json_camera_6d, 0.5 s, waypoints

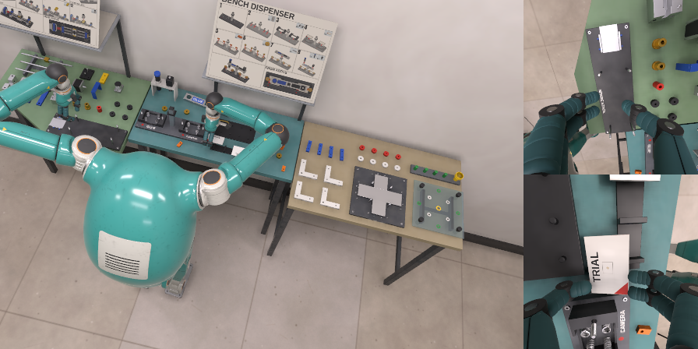R -228 -158 1943, -17 59 79, -19 77 -61, 44, tips 0 -33 130, 12 29 130, -12 29 130. L -757 -248 1758, -13 47 87, 39 -79 48, 30, tips 0 24 146, 12 -23 146, -12 -23 146. Base. Camera 2462, 13 -47 -87
{"right": {"position": [-0.228, -0.158, 1.943], "rotation": [0.968, 0.249, 0.019, -0.186, 0.771, -0.609], "gripper": 0.044, "thumb": [0.000, -0.033, 0.130], "index": [0.012, 0.029, 0.130], "middle": [-0.012, 0.029, 0.130]}, "left": {"position": [-0.757, -0.248, 1.758], "rotation": [-0.913, -0.399, 0.079, 0.386, -0.787, 0.481], "gripper": 0.030, "thumb": [0.000, 0.024, 0.146], "index": [0.012, -0.023, 0.146], "middle": [-0.012, -0.023, 0.146]}, "base": [0.000, 0.000, 0.000]}

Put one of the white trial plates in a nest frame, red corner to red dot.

{"right": {"position": [-0.217, -0.140, 1.926], "rotation": [0.969, 0.246, 0.018, -0.212, 0.868, -0.448], "gripper": 0.029, "thumb": [0.000, -0.029, 0.129], "index": [0.012, 0.026, 0.130], "middle": [-0.012, 0.027, 0.130]}, "left": {"position": [-0.757, -0.248, 1.758], "rotation": [-0.913, -0.399, 0.079, 0.386, -0.787, 0.481], "gripper": 0.030, "thumb": [0.000, 0.024, 0.146], "index": [0.012, -0.023, 0.146], "middle": [-0.012, -0.023, 0.146]}, "base": [0.000, 0.000, 0.000]}
